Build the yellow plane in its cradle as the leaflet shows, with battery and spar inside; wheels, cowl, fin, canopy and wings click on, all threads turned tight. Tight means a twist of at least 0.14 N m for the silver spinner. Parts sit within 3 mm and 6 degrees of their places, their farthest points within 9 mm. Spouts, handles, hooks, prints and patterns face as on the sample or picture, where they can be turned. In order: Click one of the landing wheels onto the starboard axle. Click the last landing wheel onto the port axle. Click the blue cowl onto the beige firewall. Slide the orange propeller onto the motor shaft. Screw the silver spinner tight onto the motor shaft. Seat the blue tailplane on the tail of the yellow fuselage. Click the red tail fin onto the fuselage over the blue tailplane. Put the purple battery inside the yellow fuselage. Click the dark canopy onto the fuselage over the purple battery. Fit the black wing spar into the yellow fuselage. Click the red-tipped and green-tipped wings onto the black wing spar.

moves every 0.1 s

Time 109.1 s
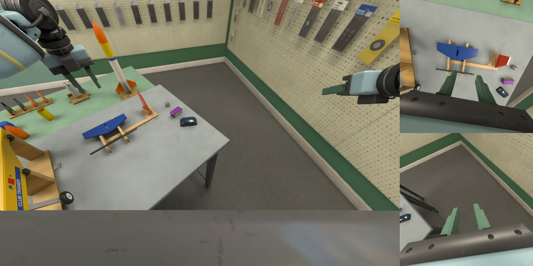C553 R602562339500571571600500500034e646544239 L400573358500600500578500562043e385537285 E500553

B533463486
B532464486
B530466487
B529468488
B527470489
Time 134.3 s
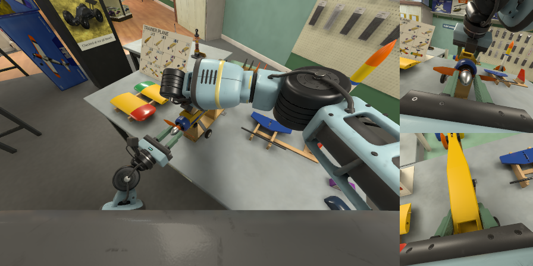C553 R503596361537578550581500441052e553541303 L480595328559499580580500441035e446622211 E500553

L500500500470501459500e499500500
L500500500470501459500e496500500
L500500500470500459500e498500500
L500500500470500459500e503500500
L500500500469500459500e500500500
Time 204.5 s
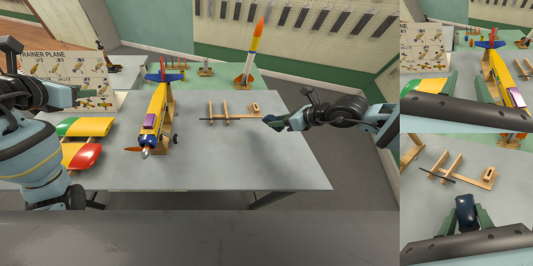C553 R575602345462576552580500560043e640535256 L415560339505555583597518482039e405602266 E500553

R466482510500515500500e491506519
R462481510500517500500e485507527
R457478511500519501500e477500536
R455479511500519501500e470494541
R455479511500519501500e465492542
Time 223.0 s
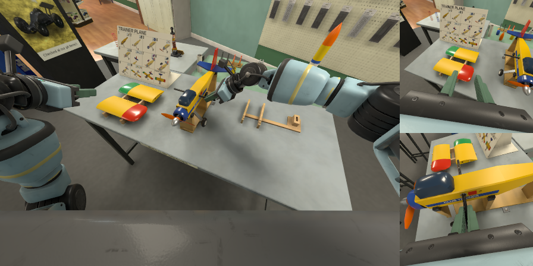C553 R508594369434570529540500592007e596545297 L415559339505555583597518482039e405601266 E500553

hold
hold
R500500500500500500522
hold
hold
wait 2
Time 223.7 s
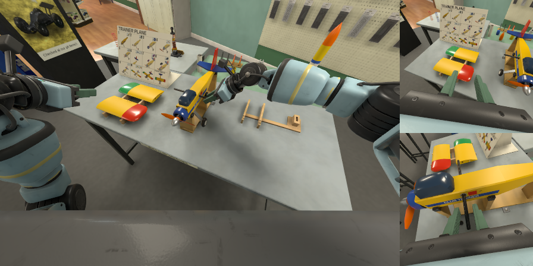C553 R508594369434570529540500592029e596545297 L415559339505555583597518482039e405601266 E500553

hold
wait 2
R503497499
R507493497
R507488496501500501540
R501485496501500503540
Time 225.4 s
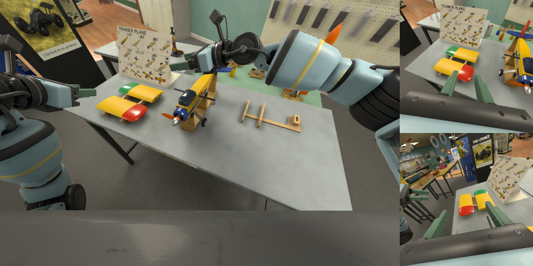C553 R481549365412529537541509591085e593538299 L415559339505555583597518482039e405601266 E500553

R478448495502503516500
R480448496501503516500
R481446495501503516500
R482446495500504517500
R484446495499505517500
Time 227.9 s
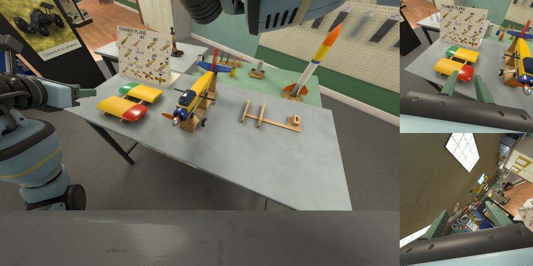C553 R471482362446457572539563567085e571496291 L415559339505555583597518482039e405601266 E500553

R513506503492509514500
R514513504491509513500
R515518503491509513500
R515524503491509513500e495509505
R516528502490509512500
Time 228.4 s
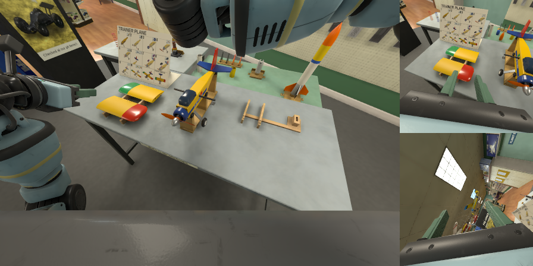C553 R478488364468458585532580551085e568500294 L415559339505555583597518482039e405601266 E500553

R516532501489509511500
R516536501489509511500
R516541500489509511500e495517508
R516544499488509510500
R515546498487509510500
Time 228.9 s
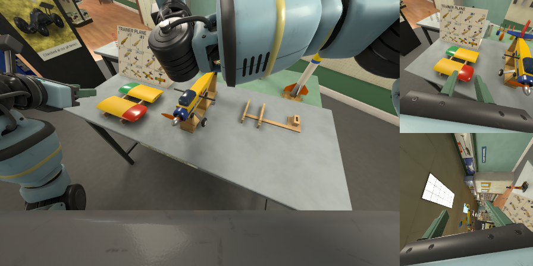C553 R488511363493475597519595526085e567510298 L415559339505555583597518482039e405601266 E500553

R515548496487509509500
R515549495487509509500e496522507
R515550494486509508500e496522506
R513550492485509508500e498525506
R512546491486508507500e499524505
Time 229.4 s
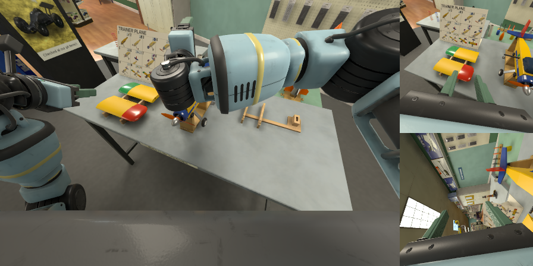C553 R496538360513502599505600498085e565523302 L415559339505555583597518482039e405601266 E500553

R510538491488506506500e500518503
R508529492490505505500
R505520493493504503500
R503512496496502501500
R501504499498501501500
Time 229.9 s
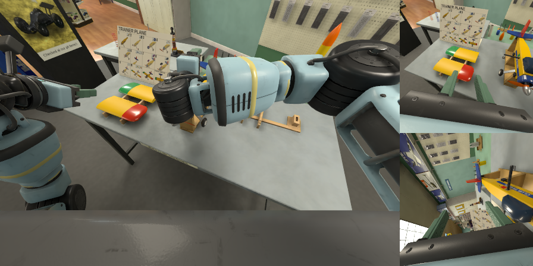C553 R500553356520518596496598482085e565531304 L415560339505555583597518482039e405601266 E500553

hold
R500500500500500500500
hold
B500501500
B500502499
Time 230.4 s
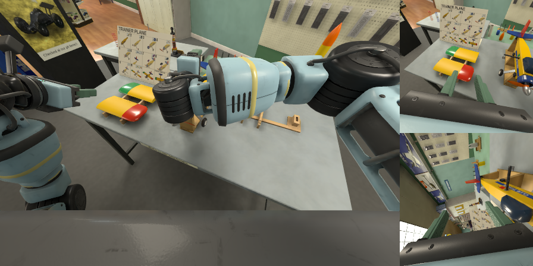C553 R500553356520519596496598481085e565531304 L415559339505555583597518482039e405601266 E500553

B500505499
B500507499
B500509498
B500512497
B500514497
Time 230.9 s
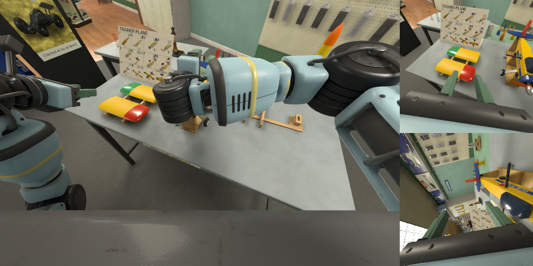C553 R500553356520519596496598481085e565531304 L415559339505555583597518482039e405601266 E500553

B499516497
B499518496
B499521495
B500523495
R499500500 B500524495
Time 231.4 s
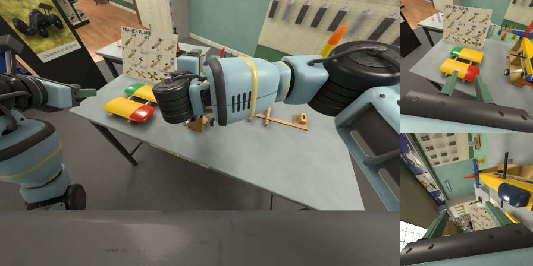C553 R500553356520519596496598481085e564531304 L415559339505555583597518482039e403601267 E500553

B499526495
B499528494
B499529494
B499531493
B499532493
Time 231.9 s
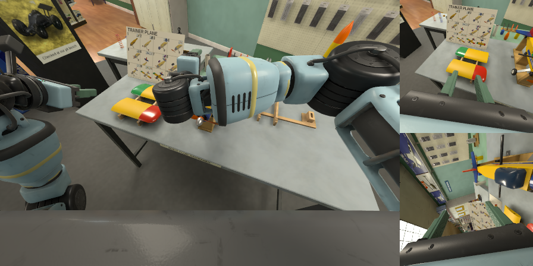C553 R500553356520519596496598481085e565531304 L415559339505555583597518482039e405601266 E500553

B499534493
B499535493
B499536492
B499537492
B499538492
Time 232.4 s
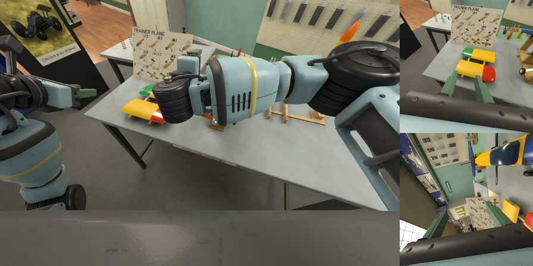C553 R500553356520519596496598481085e563531303 L415559339505555583597518482039e403601267 E500553

B499538492
B499539492
B499540492
B500539491
B500539491
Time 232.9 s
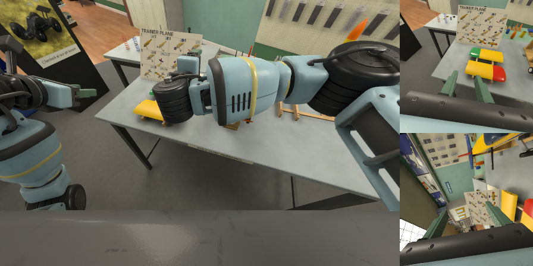C553 R500553356520519596496598481085e566531304 L415559339505555583597518482039e405601266 E500553

B499539492
B499539492
B499539492
B499538492
B499537492
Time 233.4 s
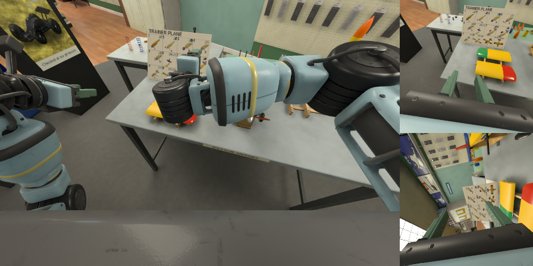C553 R500553356520519596496598481085e566531304 L415559339505555583597518482039e405601266 E500553

B499537492
B499536492
B499535492
B499534493
B499532493
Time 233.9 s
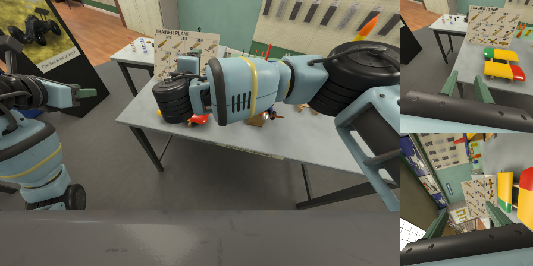C553 R500553356520519596496598481085e565531304 L415559339505555583597518482039e405601266 E500553

B499531494
B499530494
B499527494
B500525494
B500524495
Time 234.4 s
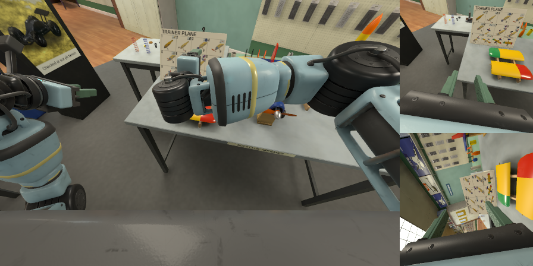C553 R500553356520519596496598481085e564531303 L415560339505555583597518482039e404601267 E500553

B499523495
B499521496
B499518496
B500516497
B500513497
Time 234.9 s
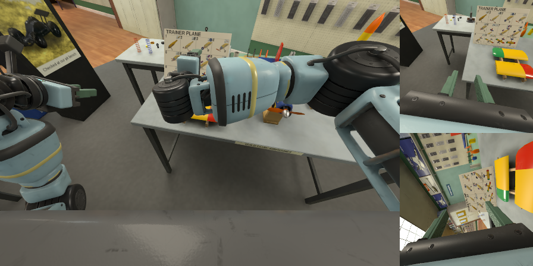C553 R500553356520519596496598481085e565531304 L415559339505555583597518482039e404601267 E500553

B500511497
B499509498
B499507499
B500505499
hold
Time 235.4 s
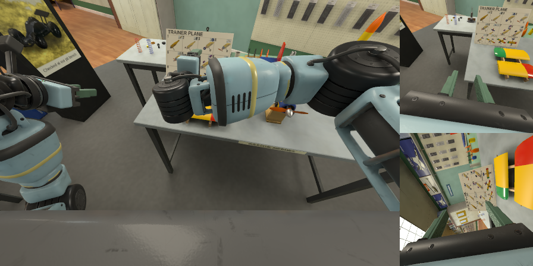C553 R500553356520519596496598481085e565531304 L415559339505555583597518482039e405601266 E500553

hold
hold
hold
hold
hold
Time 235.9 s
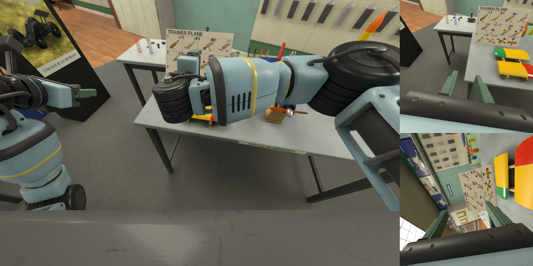C553 R500553356520519596496598481085e565531304 L415559339505555583597518482039e405601266 E500553

hold
hold
R500506499
R500513499
R500522498
R500531498
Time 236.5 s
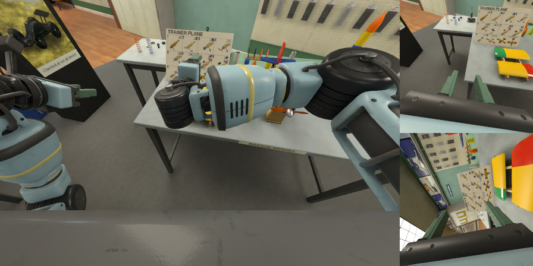C553 R500556356520519596496598482085e565534304 L415559339505555583597518482039e405601266 E500553

R500539498
R500544498e495522500
R501547499e494523499
R501548501e495526498
R502548503e495527498
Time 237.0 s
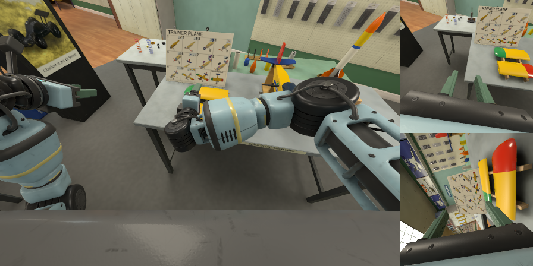C553 R500580355520519596496598482085e563548304 L415560339505555583597518482039e405602266 E500553

R502545505e495525497
R502539508
R503531510
R503524509499500499500
R501514507
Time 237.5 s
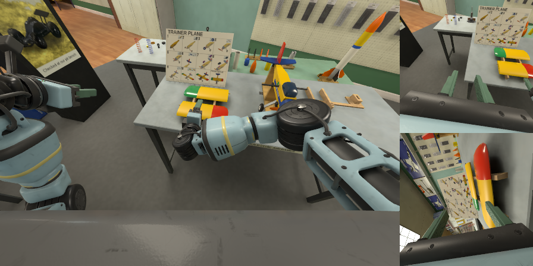C553 R501601359520519596496598482085e560559302 L415559339505555583597518482039e405601266 E500553

R500506504
R500502501
hold
hold
hold
R501506498
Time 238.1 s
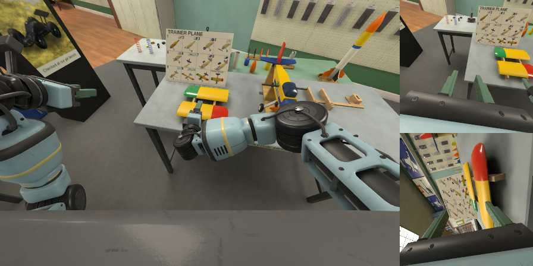C553 R502604360520519596496598481085e560560302 L415559339505555583597518482039e405601266 E500553

R503512497
R504517501
R504518507e497508498
R504514513e497504499
R505508518
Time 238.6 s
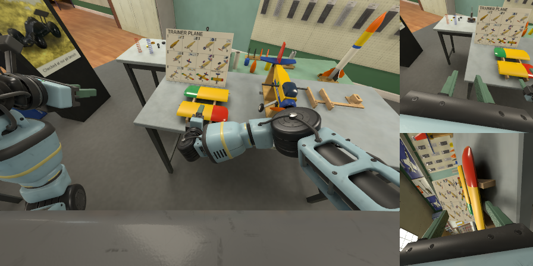C553 R504611364520519596496598481085e560563300 L415559339505555583597518482039e405601266 E500553

R505504521
R505504521
R504504521
R504504520
R504504517
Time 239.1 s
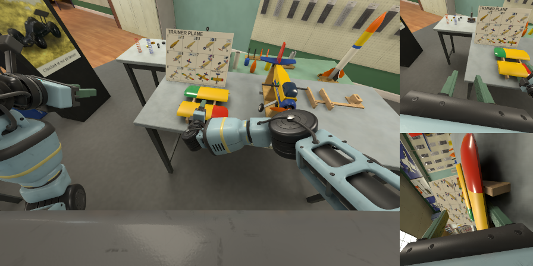C553 R506614375520519596496598481085e559565300 L415559339505555583597518482039e405601266 E500553

R503503514
R502502508
hold
hold
R500500499500500500460
R500500500500500500460
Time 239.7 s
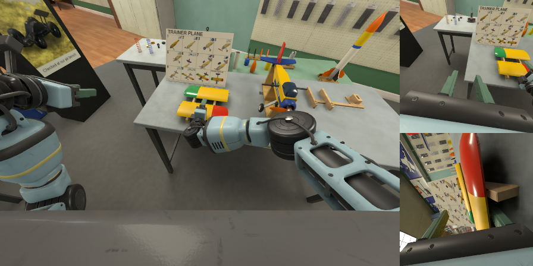C553 R507614378520519596496598481085e558566300 L415559339505555583597518482039e405601266 E500553

R500500500500500500460
R500500500500500500460
R500500500500500500460
R500500500500500500460
hold
